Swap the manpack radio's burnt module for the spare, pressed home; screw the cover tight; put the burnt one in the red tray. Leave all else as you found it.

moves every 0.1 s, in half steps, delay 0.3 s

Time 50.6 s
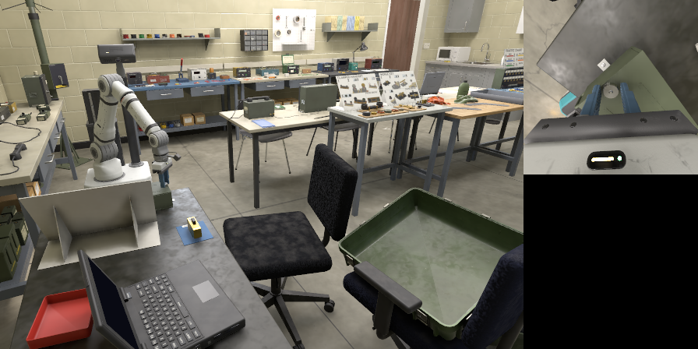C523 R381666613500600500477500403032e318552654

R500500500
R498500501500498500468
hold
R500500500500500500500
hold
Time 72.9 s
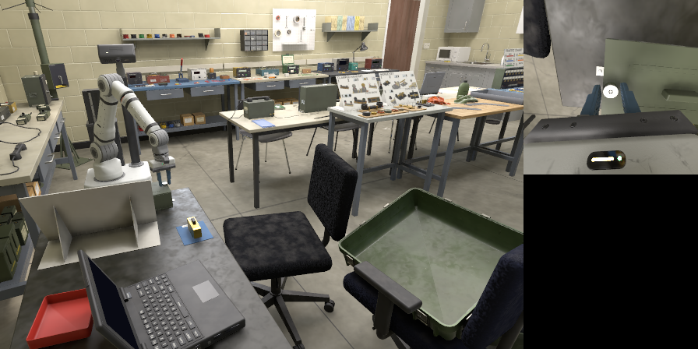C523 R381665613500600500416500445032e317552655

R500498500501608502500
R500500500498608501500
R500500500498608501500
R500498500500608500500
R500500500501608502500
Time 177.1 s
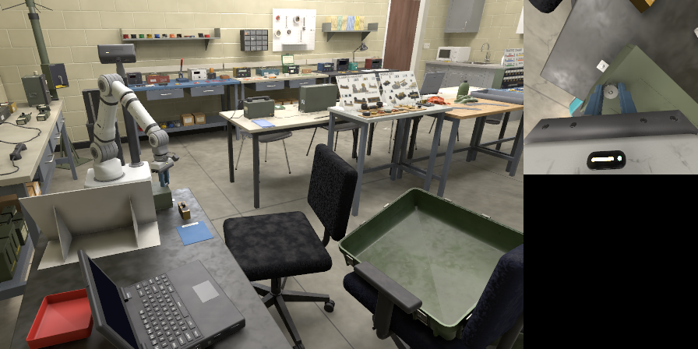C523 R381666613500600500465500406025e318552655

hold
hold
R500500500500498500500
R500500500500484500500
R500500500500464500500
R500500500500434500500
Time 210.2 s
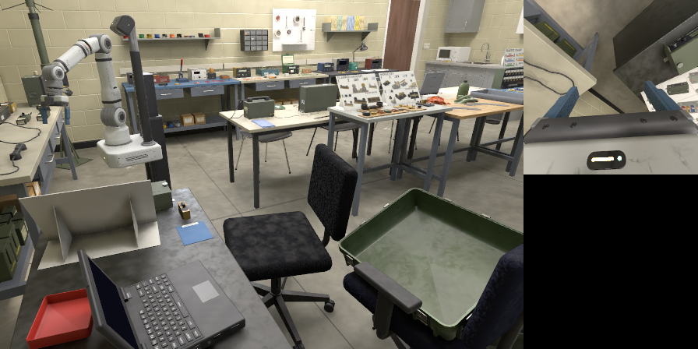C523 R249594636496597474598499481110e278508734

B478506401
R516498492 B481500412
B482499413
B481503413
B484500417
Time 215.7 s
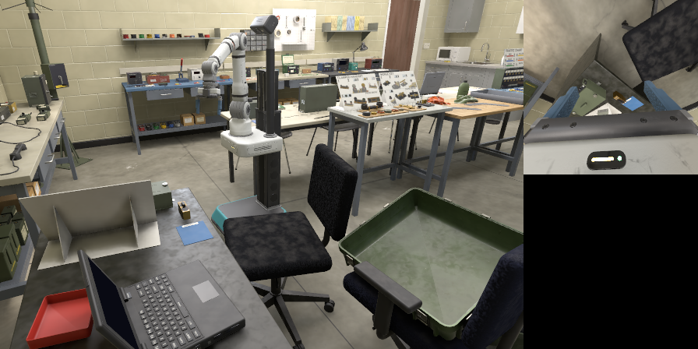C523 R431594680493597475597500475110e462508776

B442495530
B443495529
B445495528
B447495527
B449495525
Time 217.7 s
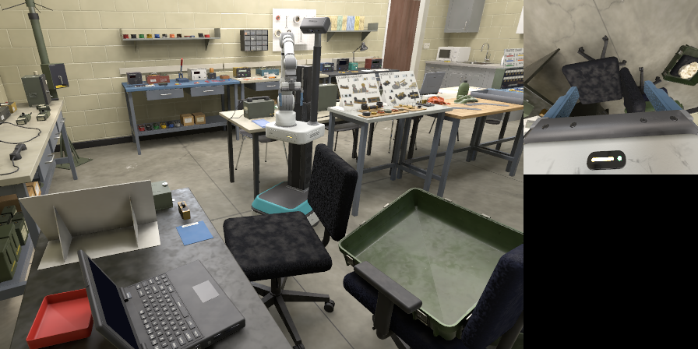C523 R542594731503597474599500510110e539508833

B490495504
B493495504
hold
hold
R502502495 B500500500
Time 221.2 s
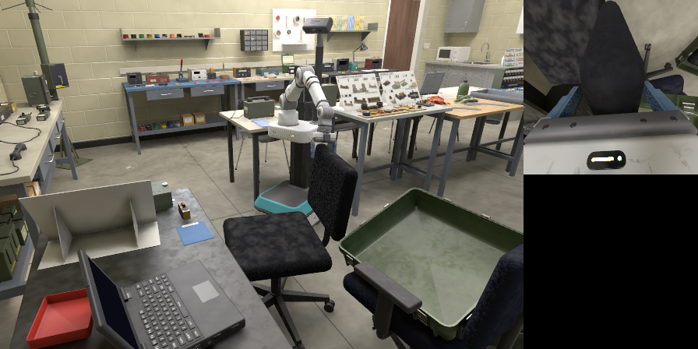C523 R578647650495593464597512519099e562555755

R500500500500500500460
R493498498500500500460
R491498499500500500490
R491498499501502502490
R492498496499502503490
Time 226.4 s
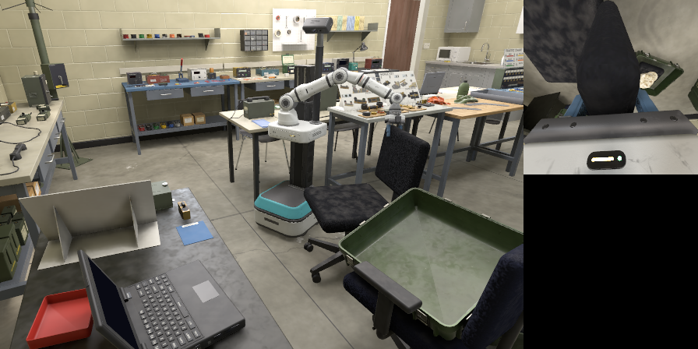C523 R703647746496593464598511517068e625561802

hold
hold
hold
hold
hold
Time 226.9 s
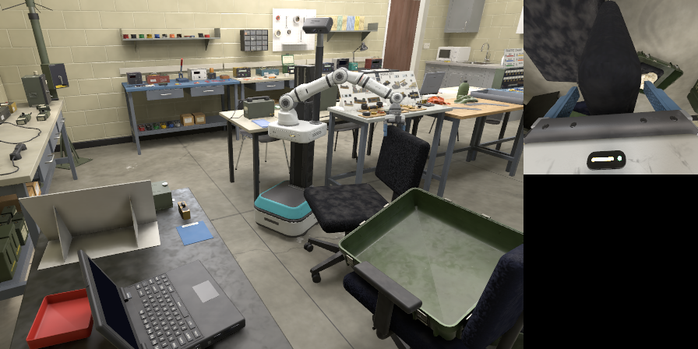C523 R703647746495593464598512518110e625561802

R504470499
R506440500
R509418501
R503414503
R474418505502498499500
R438426506502496499500
R398436508503496497500
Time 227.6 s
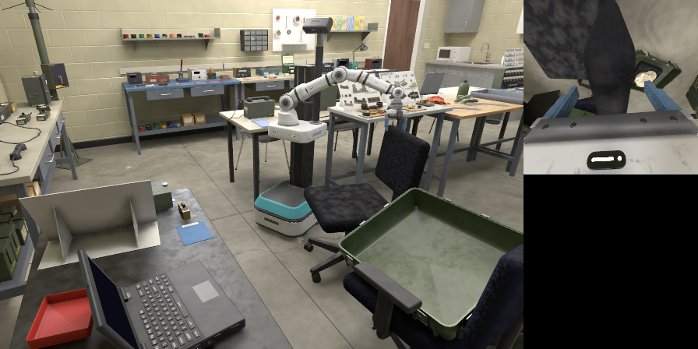C523 R704636746495593464598512519110e624558802

R374446512505494496500
R361450515506494498500
R361450515506494498500
R362450513506494498500
R360450514506494498500
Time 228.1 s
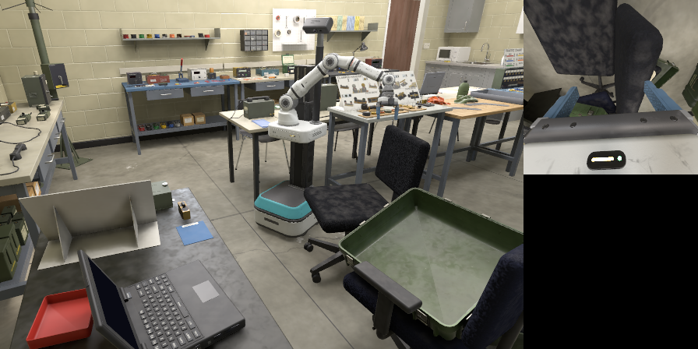C523 R686618748499594466597509522110e606536807

R360450514506494498500
R363452515506496498500
R364450512506494498500
R364450512506494498500
R364450512506494498500
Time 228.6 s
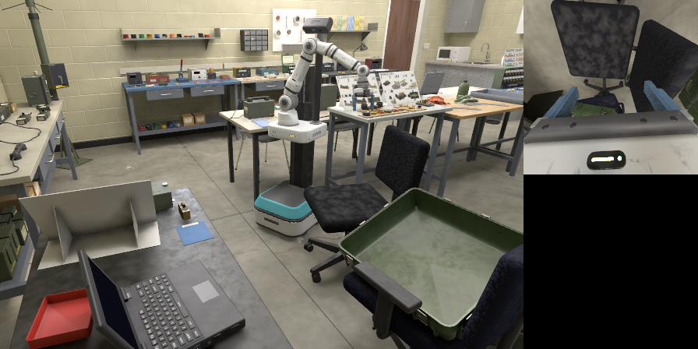C523 R650605751504595470596505528110e575515817

R373454513506496498500
R397462510504496499500
R427474506502496499500
R462486501
hold
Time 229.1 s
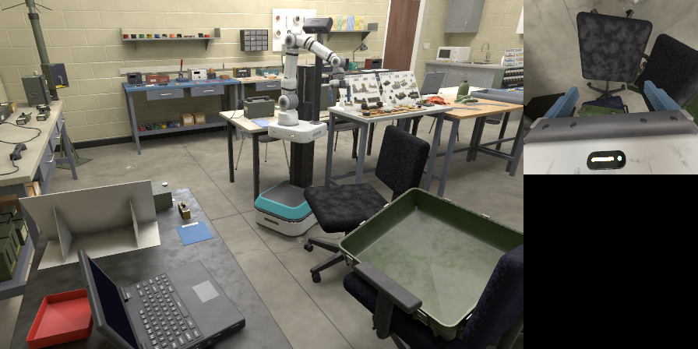C523 R614593755508596474594501533110e548508834

R500498500
hold
hold
R499500498
B503500496
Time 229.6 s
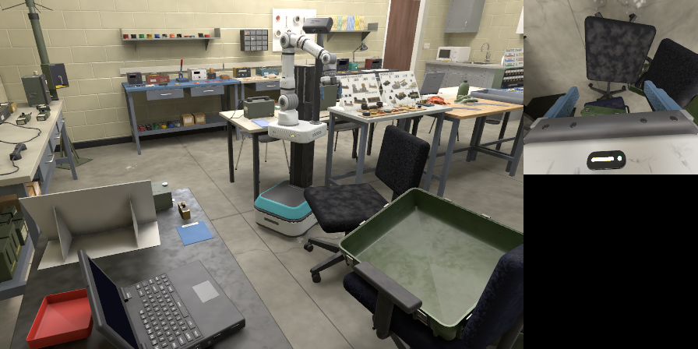C523 R605589756509596475594500535110e542508840

B512500485
B523499468
R494500496 B534499450
B543499434
R497500499 B547498422
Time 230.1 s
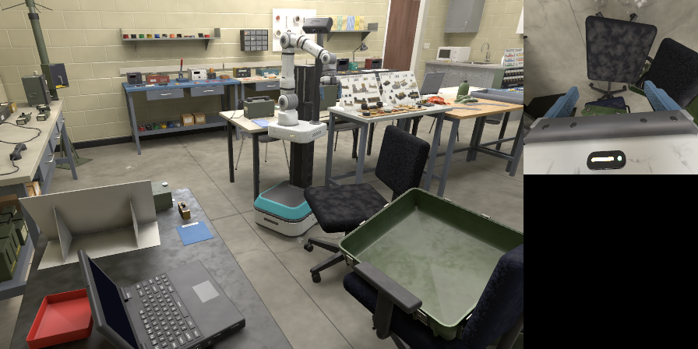C523 R603589754509596475594501534110e541508838

B547498414
B544498413
R503500501500502500500 B538497419
B527497433
R503500501500500500500 B514497453
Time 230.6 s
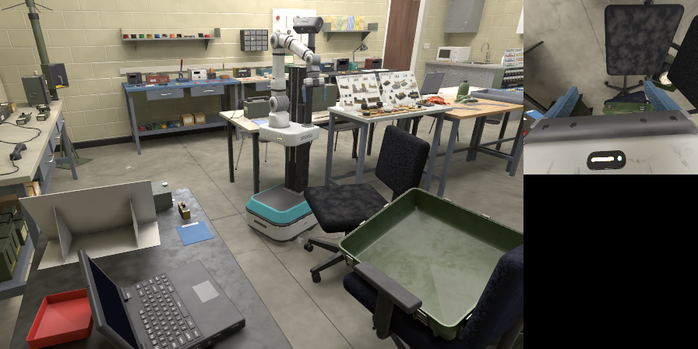C523 R572589732505596474598500520110e524508825

R507500502 B506494480
B506493497
R503500501 B511493507
B517494519
B522494533
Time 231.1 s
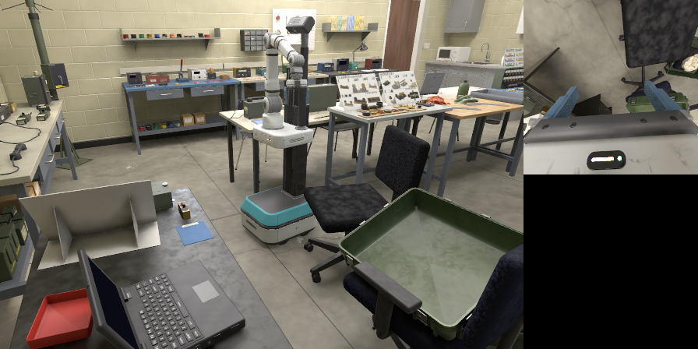C523 R547589719501597474600500504110e515508818

B526495547
R502500499 B531496563
R502500499500498500500 B536498576
R502500499 B540499585
B544500594
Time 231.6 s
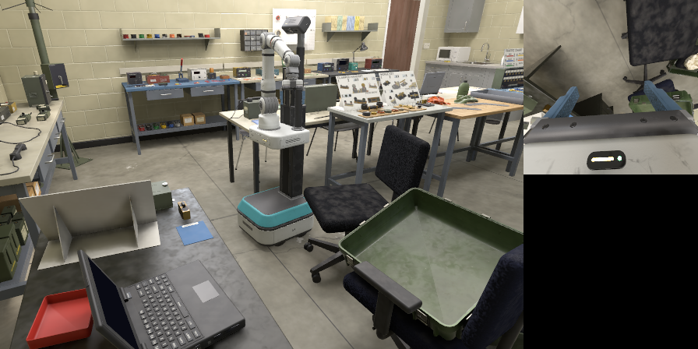C523 R541589714501597474600500505110e507508813

B548502602
B552504608
R500500500 B554504610
B558507613
B560508616
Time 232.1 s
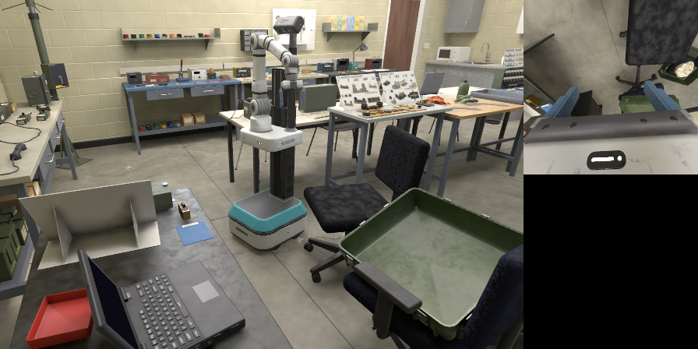C523 R542589705506596474598500521110e492508797

B561508617
B563511619
B566515619
B565512609
B562510602
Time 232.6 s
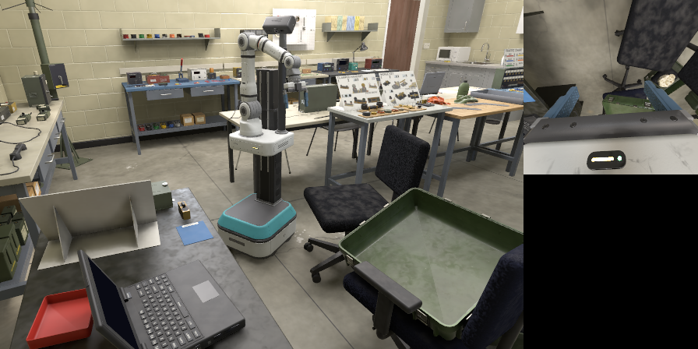C523 R547589695512597477589500545110e476508772

B563514598
B562514588
B557508578
B556511575
R506504493 B555513568
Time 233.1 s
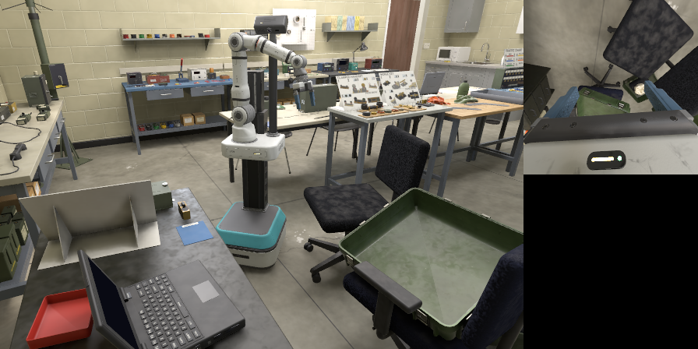C523 R560589688519596482569500572110e468508737

B550508557
B549509553
B548511550
B541507543
B535507540
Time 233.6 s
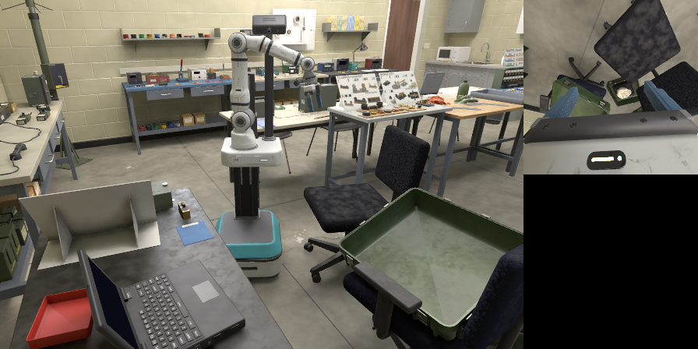C523 R570589684523597487548500588110e468508707

B531509532
R507504495 B525508529
B520508522
B515509514
B510509507
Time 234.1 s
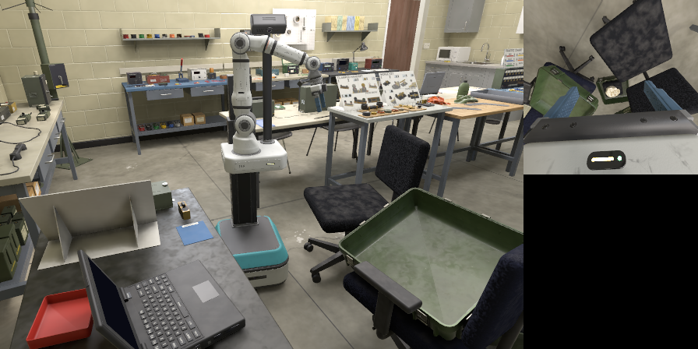C523 R578590680525597492532500595110e474508685

R499500498 B504509503
R496498501500502500500 B501509501
R501500502 B503509499
B508509498
B513509495
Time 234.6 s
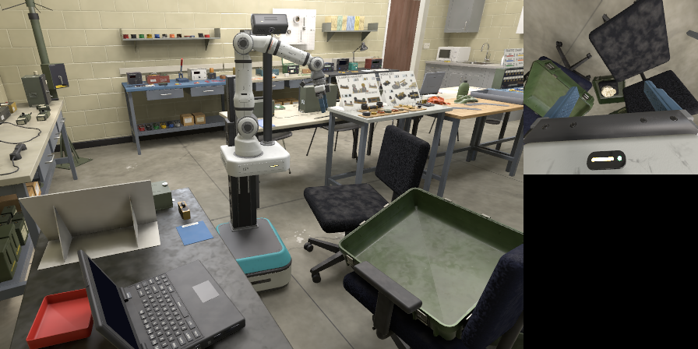C523 R580589678525597493526500596110e476508677

B518508490
B523508484
B528507478
B533506473
B538505467
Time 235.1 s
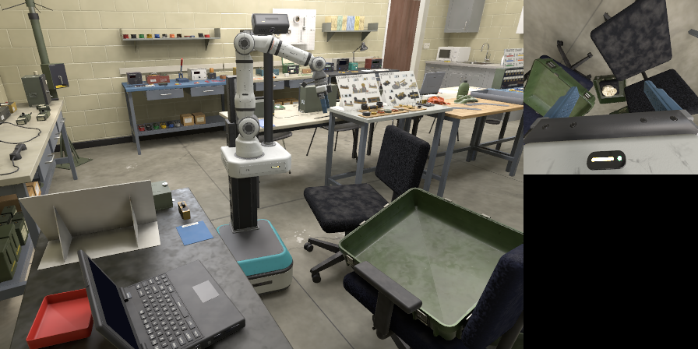C523 R582589673525597493526500596110e478508671

R501500497 B543504462
R500500496 B546503457
B549502454
B553500452
B556499453
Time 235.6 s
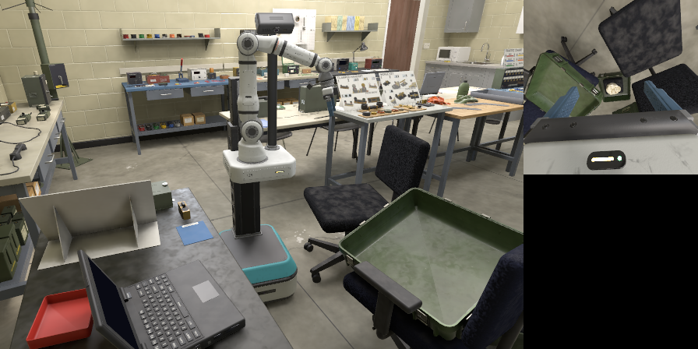C523 R587589654525597493527500596110e483508653

B558499454
B559498454
B561496454
B562496456
B563495458
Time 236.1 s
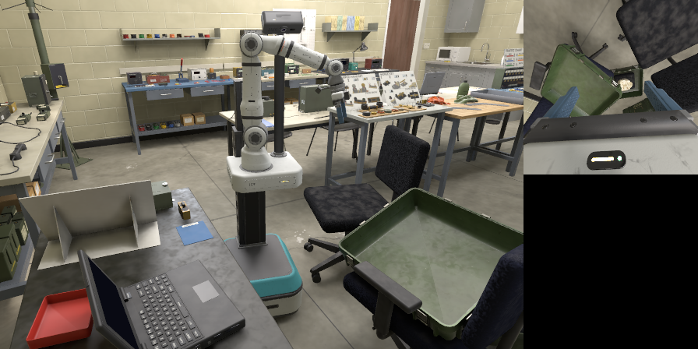C523 R593589619525597491533500594110e488508626

B563495460
B562494463
B561494466
B559494470
B557494474
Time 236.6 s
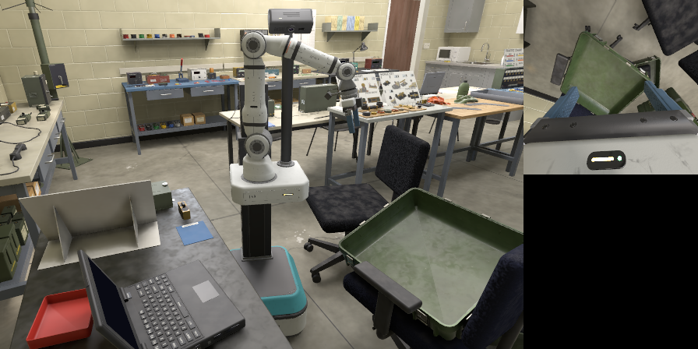C523 R595589578524597489542500591110e492508594

B555494478
B552494483
R500500500 B549494486
B545495491
B541495495
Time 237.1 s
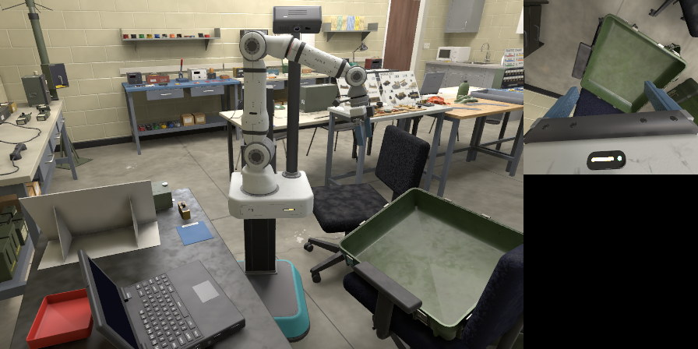C523 R594589538523597487550500587110e493508563

B536495498
B533495500
B528495503
B524496505
B519496505
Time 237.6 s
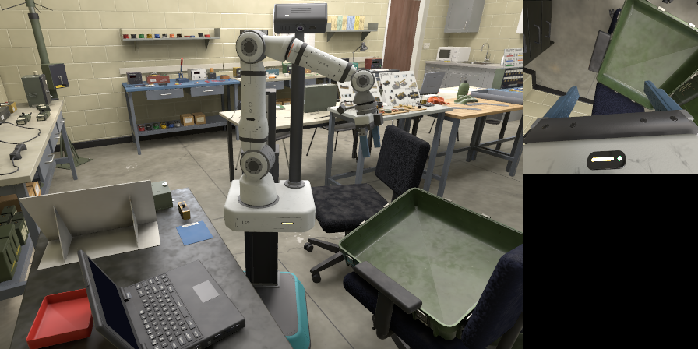C523 R591589509522597486556500583110e492508541

B514496505
B509496505
hold
hold
hold
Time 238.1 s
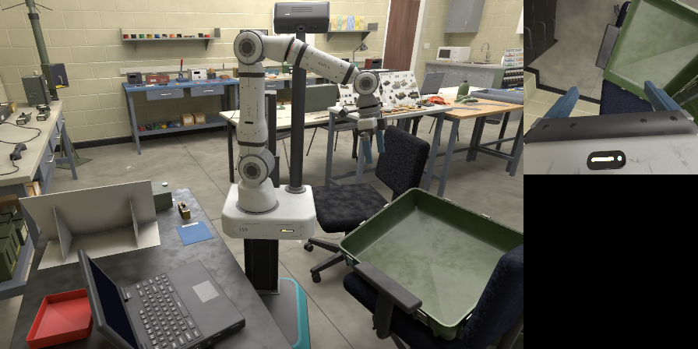C523 R590589497521597485557500582110e491508530

hold
hold
R478510480500502500460 B500500500
R454522455503504501460
R426532432503506501460
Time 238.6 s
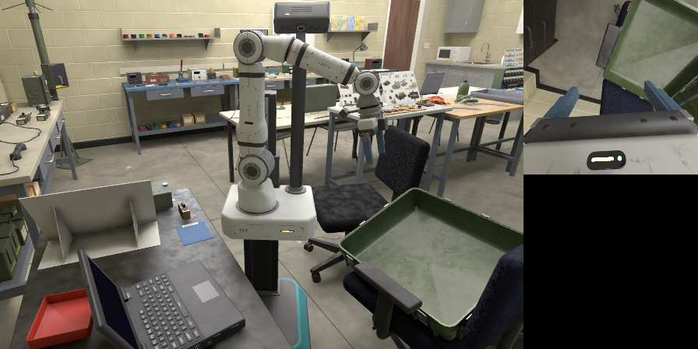C523 R590589496521597485557500582110e491508529

R409540414503506503460
R396542409503506503460
R391542408503506503460
R387538409503508503460
R383534413503508503464
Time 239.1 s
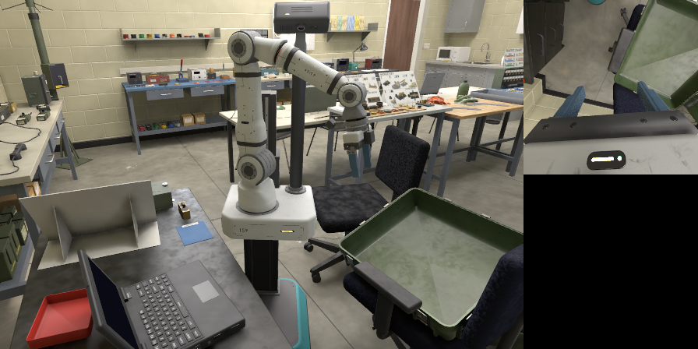C523 R574597481520597487560499580083e487508532

R378528419501508504500
R374522425501508504500
R367512434501508504500
R361506443501508504500
R357502455501508504500
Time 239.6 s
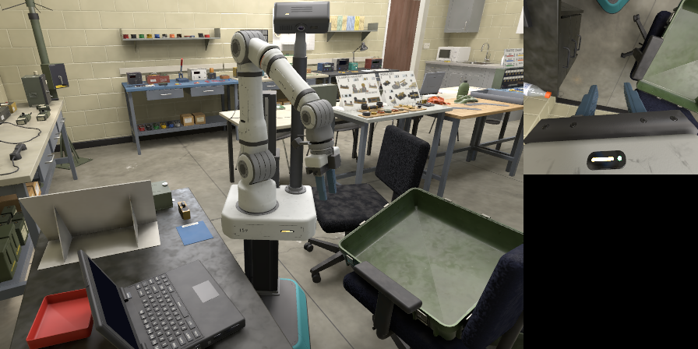C523 R543606458518598489565497576038e488508536

R355500466504508505500
R352500480504508505500
R350500492502508506500
R351500506502508506500
R352500521502508506500
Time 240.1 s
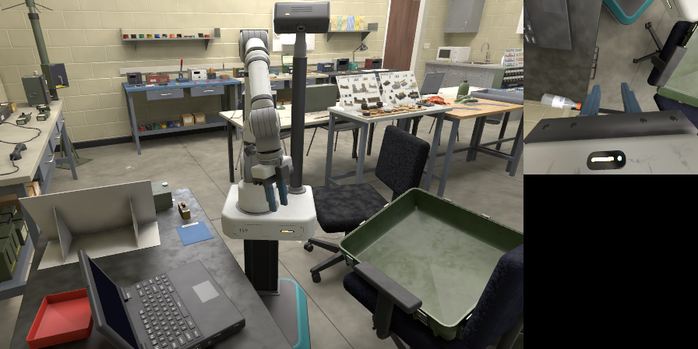C523 R507607446515598491570496571034e493508535

R355500535504508505500
R359498550504508505500
R367500566504506505500
R375500583504506505500
R386500596504508505500
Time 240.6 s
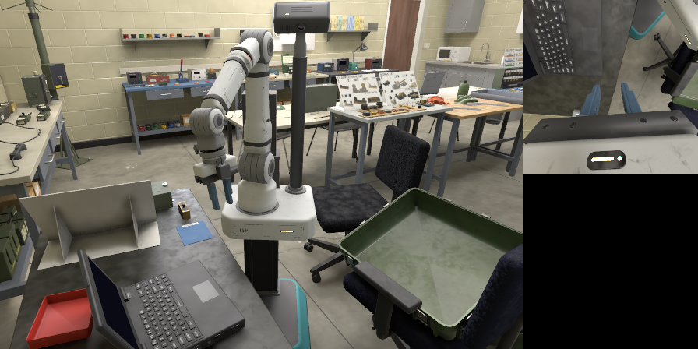C523 R468607451512599492575496566034e495508532

R397500607504508505500
R407504618504508505500
R419508626505508507500
R434510633505508507500
R447512639506506504500
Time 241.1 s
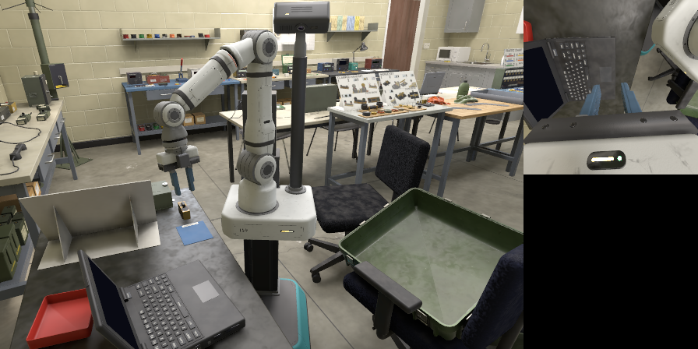C523 R438607475510599493579497561034e497508532

R457520642506506504500
R463530642506508504500
R470542633506508504500
R473550623504506505500
R472560613503506503500
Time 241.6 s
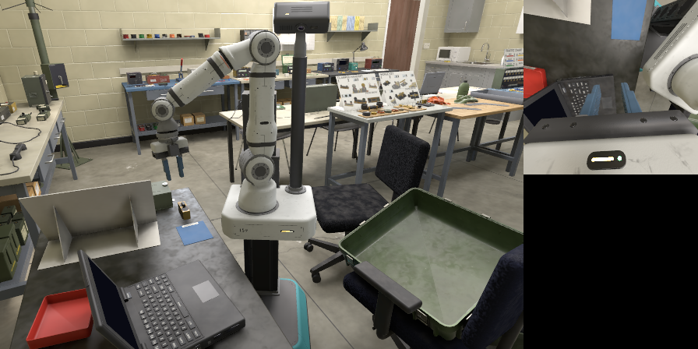C523 R423611510506600495583498556034e500508530

R474566608505506502500
R474572601505506502500
R475574599506506504500
R477576598504506505500
R478578596503506503500
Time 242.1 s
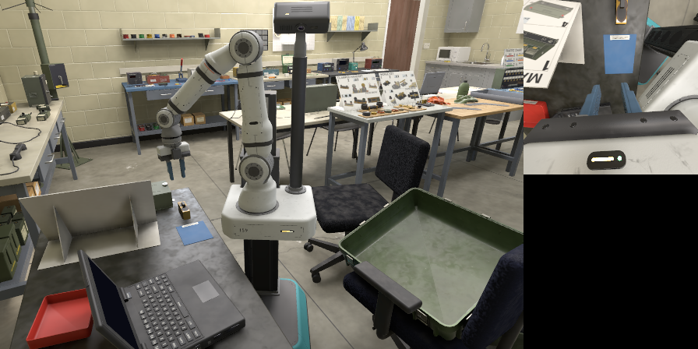C523 R416626541503600497586499550034e487508530

R478588585503506503500
R482598566
R487590541
R494572519503500501500
R498542505
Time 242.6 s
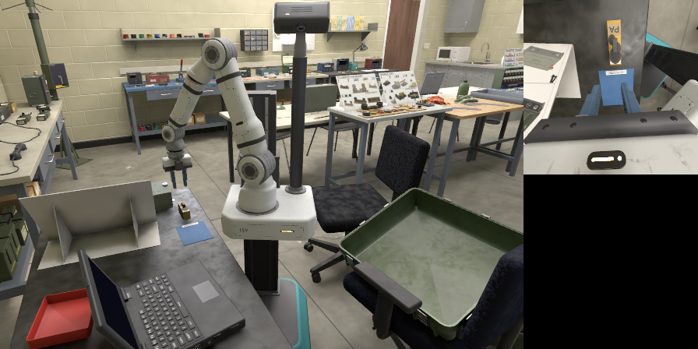C523 R410647565501600498589500545034e464513542

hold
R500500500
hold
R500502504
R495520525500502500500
